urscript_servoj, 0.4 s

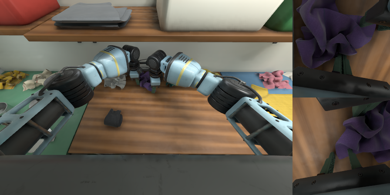R joints 101 9 -76 63 68 -88 -41, 606 -42 796, 4 3 -100, 100 5 4, 38. L joints 107 1 -83 36 83 -80 -57, 661 55 794, 0 -11 -99, -100 2 0, 2. Torso joints 377. Base. Head 0 54. Camera 197 0 1269, 58 0 -81, 0 -100 0
servoj([1.7594, 0.1522, -1.3326, 1.1013, 1.1951, -1.5417, -0.7173]) # right
rq_move(168) # right
servoj([1.8635, 0.0222, -1.4489, 0.6355, 1.4454, -1.4025, -0.9913]) # left
rq_move(251) # left
set_torso([0.377])
set_base([0.000, 0.000, 0.0000])
set_head([0.0016, 0.9491])

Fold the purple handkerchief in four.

servoj([1.7517, 0.1477, -1.3351, 1.0896, 1.1901, -1.5322, -0.7232]) # right
servoj([1.8582, 0.0170, -1.4492, 0.6222, 1.4458, -1.3971, -1.0000]) # left
rq_move(241) # left
set_base([0.000, 0.000, -0.0001])
set_head([0.0006, 0.9482])
